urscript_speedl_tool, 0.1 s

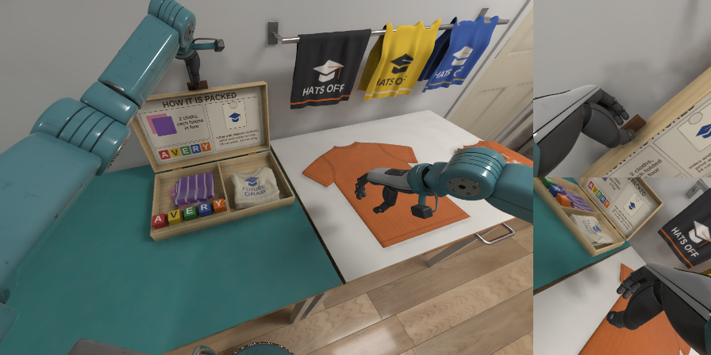R 271 430 317, 0 100 1, -48 -1 88, 37, tips 15 21 124, 21 73 125, 4 73 125. L -215 244 636, -7 98 20, 30 21 -93, 20, tips 15 -29 124, 21 -65 125, 4 -64 125. Base. Head 10 47. Camera 1328, 0 73 69, 100 0 0

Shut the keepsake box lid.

speedl(in_tool([0.000, 0.000, 0.000, 0.00, 0.00, 0.00]), a=5) # right
rq_move(157) # right
set_thumb([0.000, 0.000, 0.000]) # right
set_index([0.000, 0.000, 0.000]) # right
set_middle([0.000, 0.000, 0.000]) # right
speedl(in_tool([0.000, 0.008, 0.017, 0.00, 0.00, 0.00]), a=5) # left
rq_move(203) # left
set_thumb([0.000, 0.000, 0.000]) # left
set_index([0.000, 0.000, 0.000]) # left
set_middle([0.000, 0.000, 0.000]) # left
set_base([0.000, 0.000, 0.00])
set_head([0.00, 0.00])
